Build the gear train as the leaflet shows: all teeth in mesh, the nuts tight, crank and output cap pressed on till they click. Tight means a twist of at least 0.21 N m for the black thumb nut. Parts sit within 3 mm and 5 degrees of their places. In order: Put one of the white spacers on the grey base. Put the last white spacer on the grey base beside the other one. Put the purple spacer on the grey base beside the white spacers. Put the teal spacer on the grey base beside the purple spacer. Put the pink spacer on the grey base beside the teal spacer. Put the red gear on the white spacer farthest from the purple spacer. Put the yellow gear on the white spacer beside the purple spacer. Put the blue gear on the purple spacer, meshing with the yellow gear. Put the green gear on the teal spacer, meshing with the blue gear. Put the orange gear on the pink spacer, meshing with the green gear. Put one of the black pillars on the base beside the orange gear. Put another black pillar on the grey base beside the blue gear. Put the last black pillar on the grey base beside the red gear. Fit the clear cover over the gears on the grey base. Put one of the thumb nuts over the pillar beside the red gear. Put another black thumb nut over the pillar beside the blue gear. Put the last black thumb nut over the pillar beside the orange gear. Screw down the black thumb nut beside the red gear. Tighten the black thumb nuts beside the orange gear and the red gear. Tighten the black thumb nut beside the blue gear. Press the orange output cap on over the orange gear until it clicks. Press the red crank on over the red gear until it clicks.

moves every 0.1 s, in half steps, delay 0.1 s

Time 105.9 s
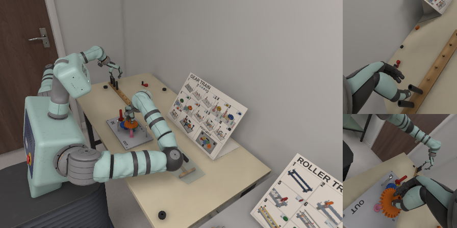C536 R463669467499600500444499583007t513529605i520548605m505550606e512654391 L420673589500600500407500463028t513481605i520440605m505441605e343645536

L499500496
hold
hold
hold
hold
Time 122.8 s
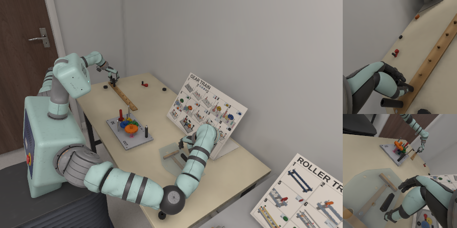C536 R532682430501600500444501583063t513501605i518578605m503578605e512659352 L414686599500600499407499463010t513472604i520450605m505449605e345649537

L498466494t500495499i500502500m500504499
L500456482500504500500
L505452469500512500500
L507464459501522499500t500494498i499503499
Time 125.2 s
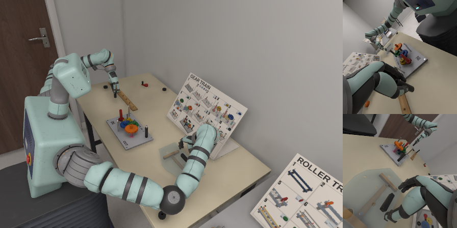C536 R532682430501600500444501583063t513501605i518578605m503578605e512659352 L431666528499600501439499580008t514471604i520452605m506449605e352644539

L520482399497514500500
L522482401499514499500e559520512
L520482399499514499500
L522482398497514500500
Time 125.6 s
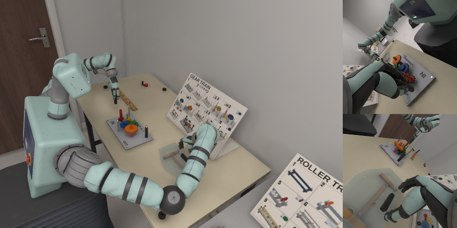C536 R532682430501600500444501583063t513501605i518578605m503578605e512659352 L437663506499600501449499586008t514471604i520452605m506449605e363646542

L523482399497516500500
L522482401499514499500
L520486408499512499500
L514496429499510499500
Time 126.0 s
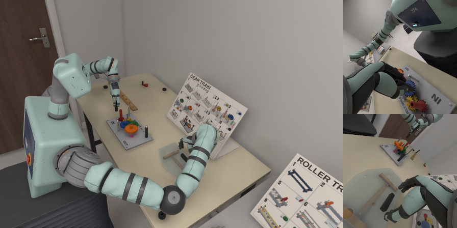C536 R532683430501600500444501583063t513501605i518578605m503578605e512659352 L441660487499600501457499590008t513471604i520452605m506449605e377646542

L509506452497506500500
L504510478497504500500
L500510494t499492497i499503499
L497506500499500499500t498494499i499502500m499505498
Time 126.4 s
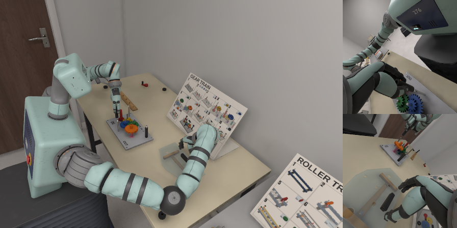C536 R532683430501600500444501583063t513501605i518578605m503578605e512659352 L444662476498600500463499593008t513471604i520452605m506449605e388648541

hold
L499498499t499494498
Lt500493498m500505498
hold
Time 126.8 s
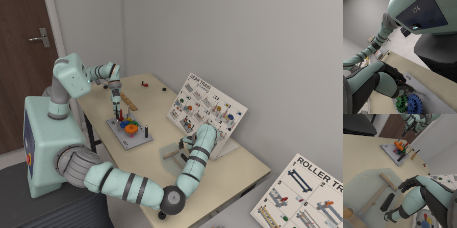C536 R532682430501600500444501583063t513501605i518578605m503578605e512659352 L444663476499600500463500593009t512472604i520452605m505449605e388649541

hold
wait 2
L496498501
hold
hold
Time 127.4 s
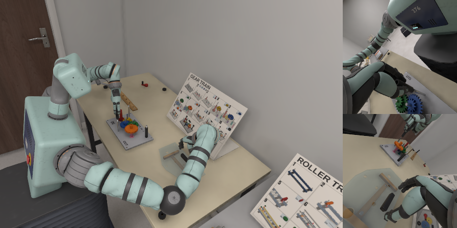C536 R532682430501600500444501583063t513501605i518578605m503578605e512659352 L444663476499600500463500593009t512472604i520451605m505449605e387649541

hold
L499500501499500501500
L499500501497500503500
L499502501497500503500
L497502500497500503500
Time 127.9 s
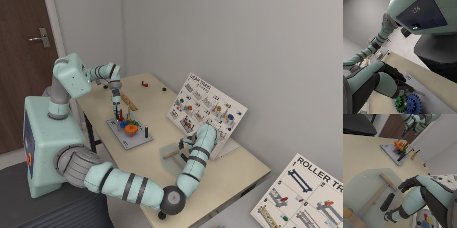C536 R532682430501600500444501583063t513501605i518578605m503578605e512659352 L444663477498600498463501593009t512472604i520451605m505449605e387650541

hold
L497498500
hold
hold
L499496499499500499500
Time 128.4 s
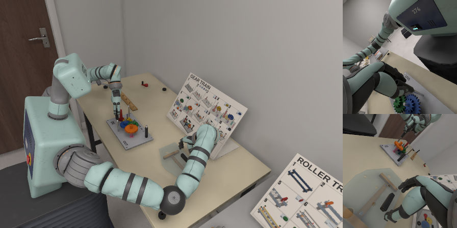C536 R532682430501600500444501583063t513501605i518578605m503578605e512659352 L444664477497600497463501593009t512472604i520451605m505449605e386650541

L499498499
L499504499
L499508499
L497510500
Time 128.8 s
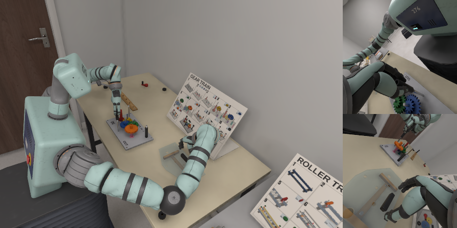C536 R532682430501600500444501583063t513501605i518578605m503578605e512659352 L444665477497600497463502593009t512472604i520451605m505449605e386651541

L497512500
L499518499e500524497
L499526499e499530496
L497540500e493536495
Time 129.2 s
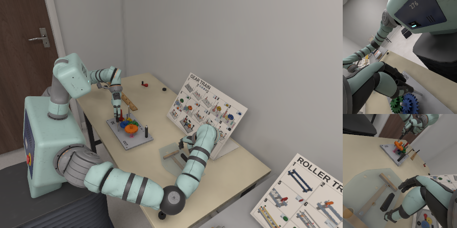C536 R532682430501600500444501583063t513501605i518578605m503578605e512659352 L444670477497600496463502593009t512472604i520451605m505449605e385655541

L497552500
L499552499
L499546499t501495499m500504499
L496532498t500498500i500501500m500501500
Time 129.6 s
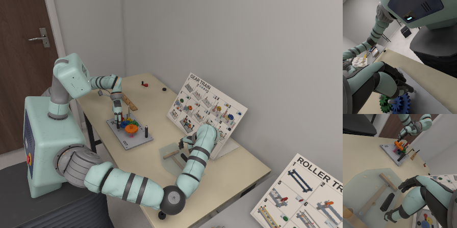C536 R532682430501600500444501583063t513501605i518578605m503578605e512659352 L444682477497600496463502593009t512472604i520451605m505449605e383664539

L496518498t500501500i500499500m500499500
L499508499t500501500i500498500m500499500
Lt500502500i500498500m500498500
Lt500502500i500497500m500497500
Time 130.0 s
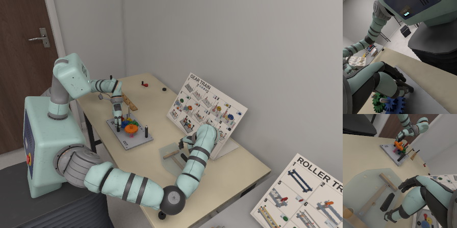C536 R532682430501600500444501583063t513501605i518578605m503578605e512659352 L444685476497600497463502593013t513474605i520450605m505447606e382666539

Lt500504500i500496500m500496500
Li500495500
hold
hold
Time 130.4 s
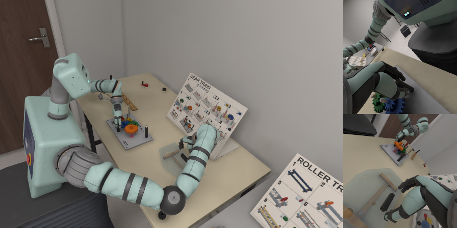C536 R532682430501600500444501583063t513501605i518578605m503578605e512659352 L444685476497600497463502593020t512477605i520446605m505444606e382666539

hold
L497494500
L497482500
L497466500
L499442501
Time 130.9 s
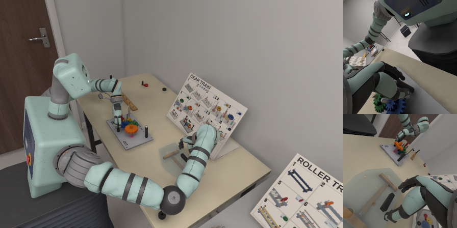C536 R532682430501600500444501583063t513501605i518578605m503578605e512659352 L444683477497600497463502593021t512477605i520444606m505444606e382664539

L497422508500498500500t500502500i500498500m500499500
L493436525500490500500t500504500i500496500m500497500
L486460544500480500500
L479482564500472500500e430484506
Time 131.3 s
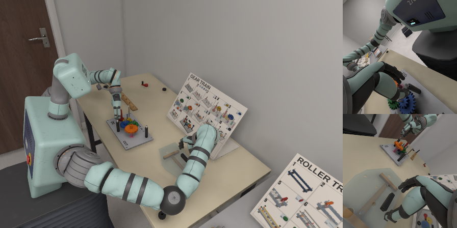C536 R532683430501600500444500583063t513501605i518578605m503578605e512659352 L443669481498600497457502590025t512479605i520442606m505442606e378652542

L475494578500468500500
L475500586501466501500
L475500586501464501500
L475500586501464501500
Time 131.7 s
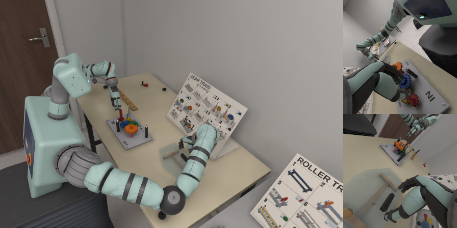C536 R532682430501600500444501583063t513501605i518578605m503578605e512659352 L438668496498600496439502579028t512481605i520440606m505441606e363649541

L475500586503464500500e430478482
L475500586503464500500e443484481
L473500588501464501500e453496483
L473500588501466501500
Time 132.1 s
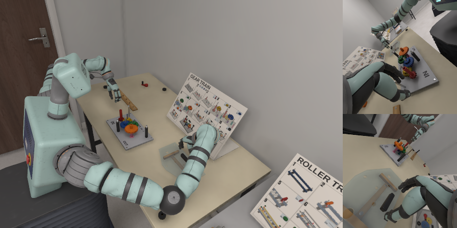C536 R532682430501600500444501583063t513501605i518578605m503578605e512659352 L432668518499600496417502556028t512481605i520440606m505441606e343644536

L475500586504466502500
L475500586504464502500
L475500586501464501500
L474500585501464501500
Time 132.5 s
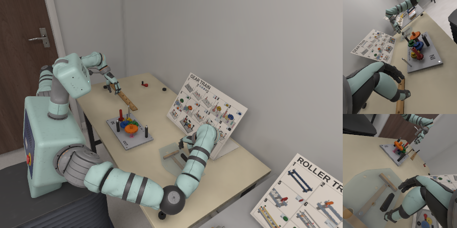C536 R532682430501600500444501583063t513501605i518578605m503578605e512659352 L427668537500600496405501532028t512481605i520440606m505441606e337647533

L474500585504464502500
L473500588504462502500
L475500586501462501500
L475500586501464501500
